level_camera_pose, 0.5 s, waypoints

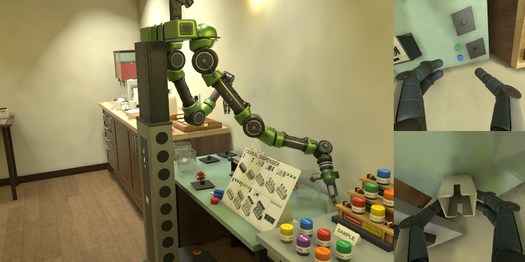R 607 695 1552, 25 97 -8, 30 0 95, 55, tips 0 -38 145, 12 35 147, -12 34 147. L 181 403 2400, 0 100 1, -10 -1 100, 59, tips 0 38 145, 12 -38 146, -12 -38 147. Base. Camera 1494, -1 22 98, 100 4 0
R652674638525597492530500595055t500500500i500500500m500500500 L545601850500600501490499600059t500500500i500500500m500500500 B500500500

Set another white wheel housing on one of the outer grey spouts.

R652667638525597492531500595037t500525494i500482496m500482496 L545601850500600500490500600060
